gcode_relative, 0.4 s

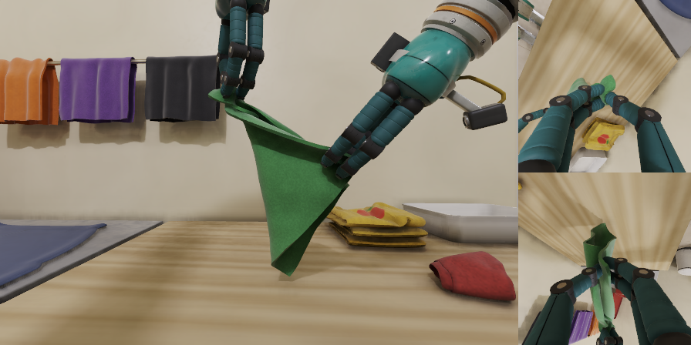R 467 -64 970, 40 56 -72, -91 31 -26, 0, tips 0 -8 146, 12 4 147, -12 5 147. L 489 78 1076, 27 14 -95, 78 55 30, 0, tips 0 8 145, 12 -8 146, -12 -7 145. Base. Head 6 0. Camera 182 9 956, 100 10 0, 10 -100 0

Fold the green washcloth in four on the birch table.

T1 G91 G1 X-5.0 Y-12.1 Z20.6 A-8.2 B1.6 C2.0 S0.0
T2 G91 G1 X-9.9 Y5.0 Z-6.6 A-1.7 B0.5 C-10.5 S0.0
T2 M100 (index) 0.0 1.7 -0.7
T2 M100 (middle) 0.0 1.0 0.0
